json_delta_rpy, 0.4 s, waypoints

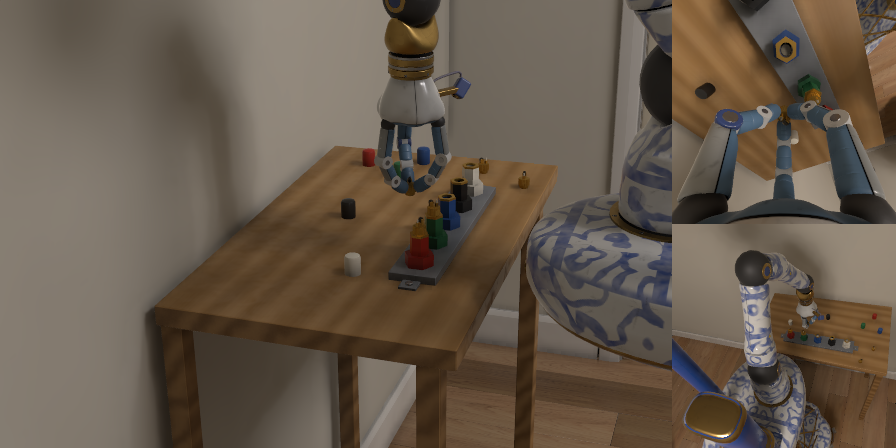R 413 -53 93, 1 1 -100, -46 89 0, 10, tips 0 -13 145, 11 6 144, -11 6 145. Base. Camera -12 1306 625, 34 -86 -38, -93 -35 -3

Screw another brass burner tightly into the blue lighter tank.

{"arm": {"position": {"x": -35.7, "y": -50.3, "z": -8.6}, "rotation": {"roll": -0.5, "pitch": 0.6, "yaw": 20.8}, "grip": 0.00, "thumb": {"thumb_x": 0.0, "thumb_y": 13.9, "thumb_z": -7.8}, "index": {"index_x": -18.9, "index_y": -10.2, "index_z": -12.0}, "middle": {"middle_x": 19.7, "middle_y": -11.1, "middle_z": -13.7}}, "base": {"forward": 0.0, "left": 0.1, "turn_left": 0.0}}
